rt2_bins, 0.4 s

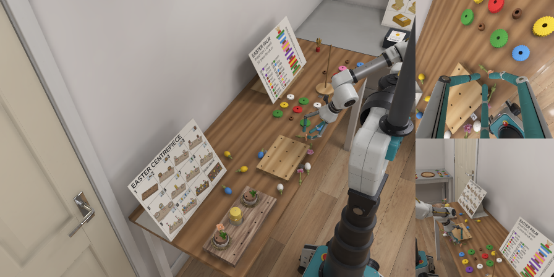R 354 -370 57, 47 6 -88, -88 -11 -47, 25, tips 0 -19 200, 16 9 200, -16 10 200. Base. Camera -103 916 1388, 45 -55 -70, -83 -55 -10

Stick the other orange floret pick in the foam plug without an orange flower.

0 149 124 110 128 128 124 218 128 128 128 128 128 128 128 128 128 128 128 128
